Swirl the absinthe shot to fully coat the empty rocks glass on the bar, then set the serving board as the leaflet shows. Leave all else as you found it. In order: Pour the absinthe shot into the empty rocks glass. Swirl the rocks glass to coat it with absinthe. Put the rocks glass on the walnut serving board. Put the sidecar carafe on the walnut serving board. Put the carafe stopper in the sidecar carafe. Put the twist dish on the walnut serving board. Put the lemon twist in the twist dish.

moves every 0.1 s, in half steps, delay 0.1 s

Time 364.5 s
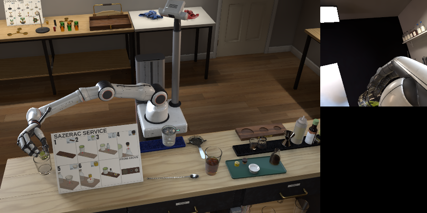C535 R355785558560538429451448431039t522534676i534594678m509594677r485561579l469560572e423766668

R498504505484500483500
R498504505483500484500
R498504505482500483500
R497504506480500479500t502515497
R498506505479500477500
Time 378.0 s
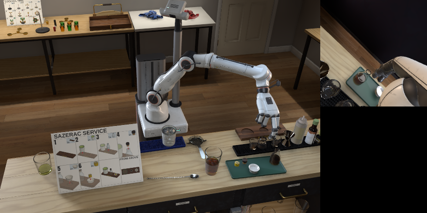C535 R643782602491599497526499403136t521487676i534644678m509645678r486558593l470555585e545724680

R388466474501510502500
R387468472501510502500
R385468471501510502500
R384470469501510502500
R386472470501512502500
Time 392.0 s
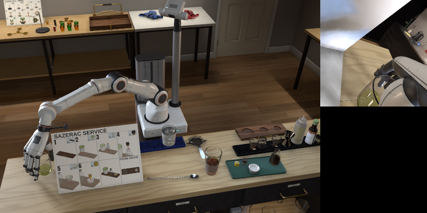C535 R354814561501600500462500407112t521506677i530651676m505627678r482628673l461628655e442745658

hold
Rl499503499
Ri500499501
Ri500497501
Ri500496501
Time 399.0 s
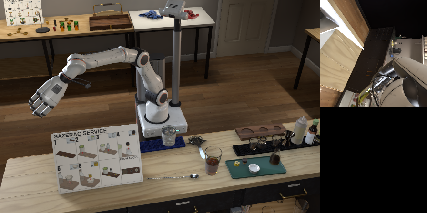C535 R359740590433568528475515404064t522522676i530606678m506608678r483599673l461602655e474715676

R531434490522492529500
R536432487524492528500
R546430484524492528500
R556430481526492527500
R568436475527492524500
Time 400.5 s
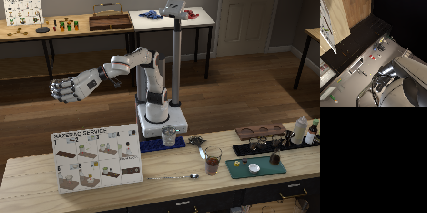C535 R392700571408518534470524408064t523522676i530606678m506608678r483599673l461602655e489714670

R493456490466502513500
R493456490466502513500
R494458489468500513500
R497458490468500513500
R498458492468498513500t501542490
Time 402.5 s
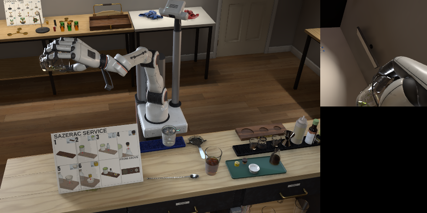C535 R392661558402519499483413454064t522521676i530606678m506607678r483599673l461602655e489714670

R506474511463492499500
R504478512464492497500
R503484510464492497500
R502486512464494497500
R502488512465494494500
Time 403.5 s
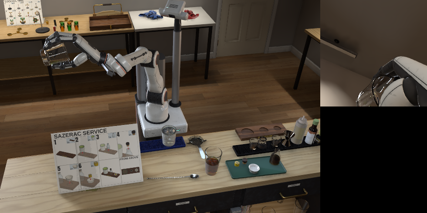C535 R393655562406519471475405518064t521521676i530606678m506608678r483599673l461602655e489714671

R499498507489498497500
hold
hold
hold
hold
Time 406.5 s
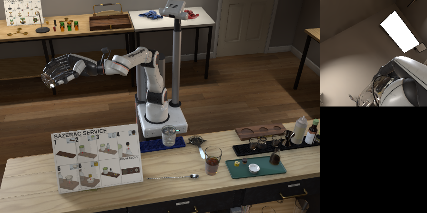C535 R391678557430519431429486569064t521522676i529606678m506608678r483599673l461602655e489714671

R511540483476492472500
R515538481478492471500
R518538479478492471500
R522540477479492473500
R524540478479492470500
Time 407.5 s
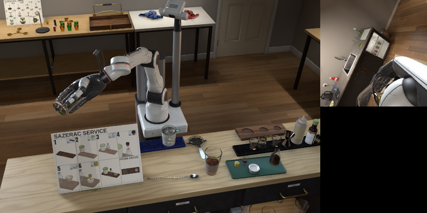C535 R404701541452518414432553550064t520522676i530606678m505608678r483599673l461601655e489714671

R541532476485490467500
R544530476485490467500
R549530476487490466500
R554528478488490465500
R557526479487490464500
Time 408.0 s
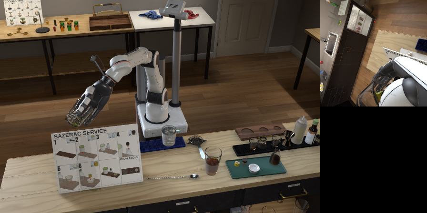C535 R417711533464519408450579536064t520522676i530606678m505608678r483599673l461601655e489714670

R558524481488490465500
R559520482490490464500
R561518483492490464500
R562516485493490465500
R566514487493490465500
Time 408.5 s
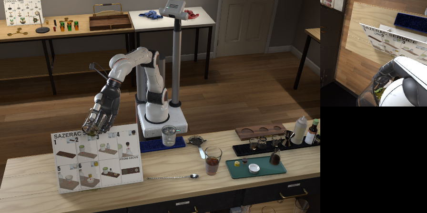C535 R434718526478519404478594524064t520522676i530606678m505608678r483599673l461601655e489714670

R568508491492490464500
R569506493494490463500
R568504495496490463500
R571502496496488463500
R572498500496488463500
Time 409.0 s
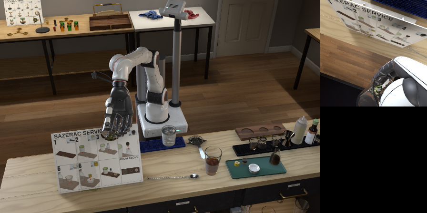C535 R453721523491519402510598518064t520522676i530606678m505608678r483599673l461601655e489714670

R573494504498490462500
R571492505499490464500
R569488506501490463500
R569486511501490463500
R568482513503490462500
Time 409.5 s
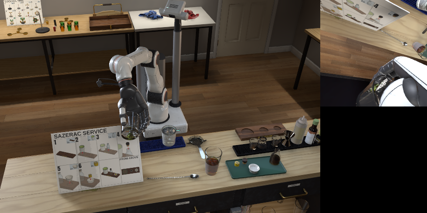C535 R473719523505519402542589519064t521522676i530606678m505608678r483599673l461601655e489714671

R568480516503490464500
R564478518503490464500
R562476519505490463500
R560472522506490465500
R560470522506490465500
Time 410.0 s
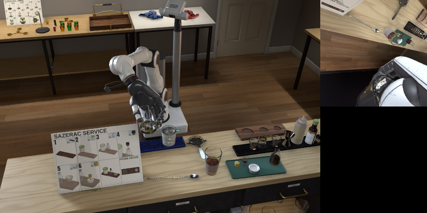C535 R492714527519519404568569527064t521522676i530606678m505608678r483599673l461601655e489714671

R556466524508490464500
R553466526510490463500
R549464528510490463500
R548466531508488468500
R554484546503482489500
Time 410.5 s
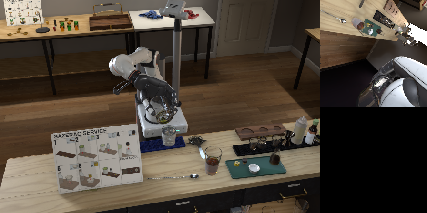C535 R507705533533518408584540538064t521522676i531606678m505608678r483598673l461601655e489714671

R560506556497476506500
R540508540496482509500
R512502514
R498500501
hold
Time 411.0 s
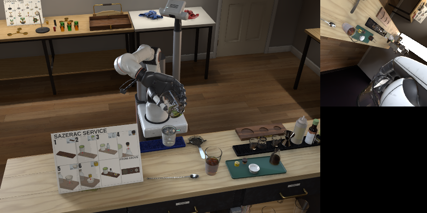C535 R518706542544518412578541548064t521522676i531606678m505608678r483598673l461601655e492712675

hold
hold
hold
R497498504
hold
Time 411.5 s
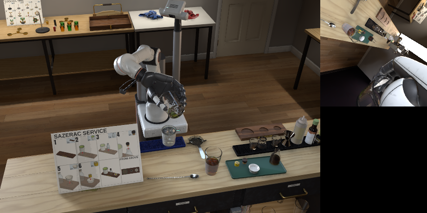C535 R518706541545519413577541548064t521522676i531606678m505608678r483598673l461601655e491712675

hold
hold
hold
hold
hold
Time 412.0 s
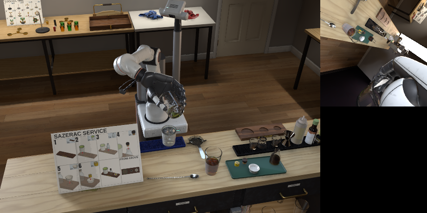C535 R517706542545519413577541548064t521522676i531606678m505608678r483598673l461601655e491712675

R526506531496486509500
R550518559492474518500
R561522572488470520500
R556524570491468521500
R552524567492468520500
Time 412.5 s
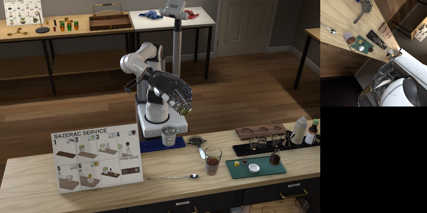C535 R528710553557518420562554557064t521522676i531606678m505608678r483598673l461600655e494710681

R549526567493468520500
R545526567491468521500
R541526564491468521500t502545489
R538526562491468521500
R535526561491468521500
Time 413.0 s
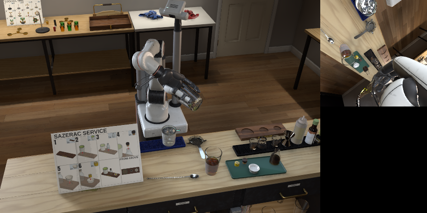C535 R541718571574523437533570564064t521522676i531606678m505608678r483598673l461600655e498708690

R532526560493468520500
R530526556491468521500
R527526554490468519500
R523526551490468519500r500494499
R521526548489466517500
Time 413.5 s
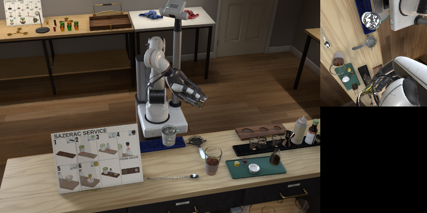C535 R550727587584532456501580560064t521522676i531606678m505608678r483598673l461600655e499708697

R520526546489466517500
R516522543487468518500r500498499
R516522543487468518500
R515522537486468516500
R513522534486468516500r500496499
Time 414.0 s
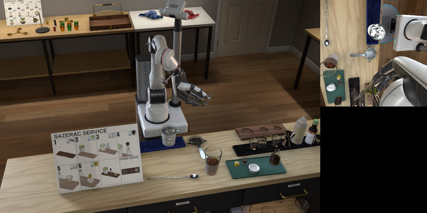C535 R556735600588542478471585545064t521522676i530606678m505608678r482597672l461600655e499707702

R510520531488470516500
R512518530487470514500
R512518527485468515500
R511516524485468515500
R509516520484468513500
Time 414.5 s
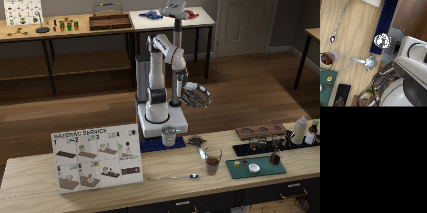C535 R559741609585552497449584520064t521522676i530606678m505608678r482597672l461600655e499707705

R509514518484470513500
R511514517484470513500
R510512515486468512500
R511510512485468510500
R512508510483470511500
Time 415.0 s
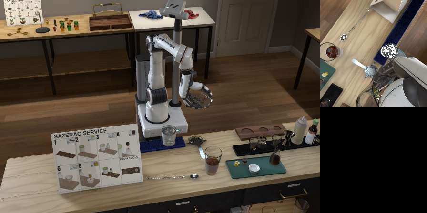C535 R562746614576563514438578490064t521522676i530606678m505608678r482597672l461600655e498708707

R514508509483468511500
R514508506485468510500
R515508503484468508500
R515506503484468508500
R518504504484470508500
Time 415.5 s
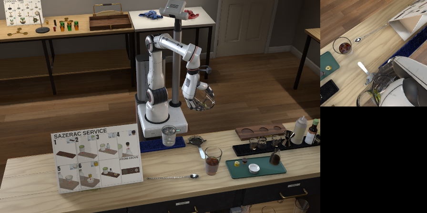C535 R566750616563573525438567459064t521522676i530606678m505608678r482597672l461600655e497708707

R520504503484470508500
R521504500483468507500
R522502499483468507500
R522500499483468507500
R525500500483468507500
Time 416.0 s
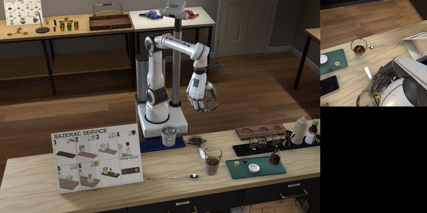C535 R572752617548583530450554432064t521522677i530606678m505608678r482597672l461600655e497708706

R529500498483468507500t502545489r501497500
R529498498485468506500
R530498497485468506500
R533498498485468506500r501499499
R534498500484466504500
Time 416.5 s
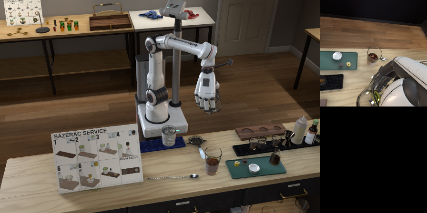C535 R579753616532590529472539412064t520522676i530606678m505608678r482597673l461600655e498707705

R534496500484466504500
R537494501484468504500r500495499
R539494502484468504500
R539494502484468504500
R540494503484466504500
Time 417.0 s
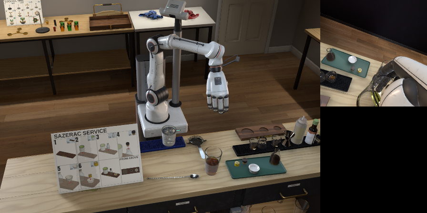C535 R590753616517596524500524403064t520522676i530606678m505608678r482597673l461600655e500707702

R540494503486466503500r501497499
R541494505486468503500
R544494506486468503500
R545492508486466503500
R545492508486466503500
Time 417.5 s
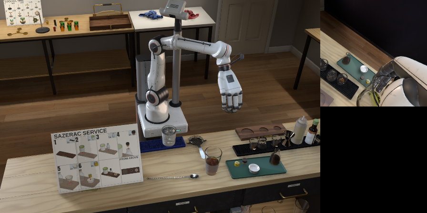C535 R601753616505599513531511405064t520522676i530606678m505608678r483597673l461600655e503707700

R546492509485466501500
R550494512485466501500
R548492513487468500500
R528494510491482500500
R506494503t504545489r500496499
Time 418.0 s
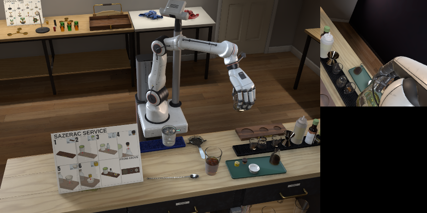C535 R615752618499600501558501419064t520522676i531606678m505608678r483597673l461600655e506708698

R496496500501500497500
hold
hold
hold
hold
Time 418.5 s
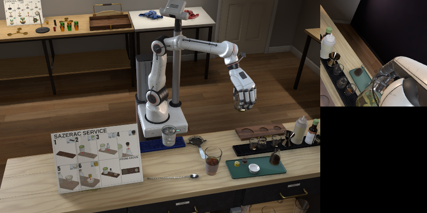C535 R615752618500600500559500419064t520522677i530606678m505608678r482597672l461600655e506708698

R496496500
R495496498
hold
hold
hold
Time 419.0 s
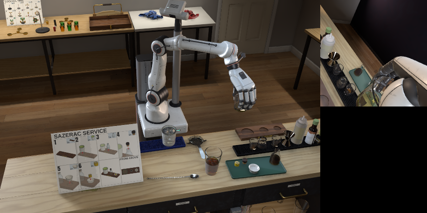C535 R615752618500600500559500419064t520522677i530606678m505608678r482597672l461600655e506708698

hold
hold
hold
hold
hold
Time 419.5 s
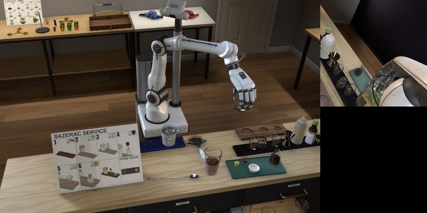C535 R615752618500600500559500419064t520522677i530606678m505608678r482597672l461600655e506708698

hold
hold
R497498504
R505512509500506500500
R514530518500512500500
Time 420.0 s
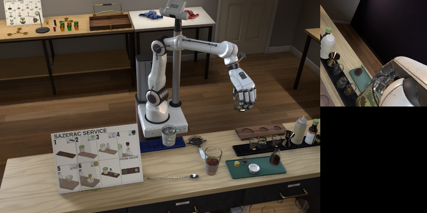C535 R615753618500600500558500419064t520522677i530606678m505608678r482597672l461600655e506708698

R526554527498520501500
R532568535498524501500
R538580541500528500500
R540584545499530498500
R541584542500530500500
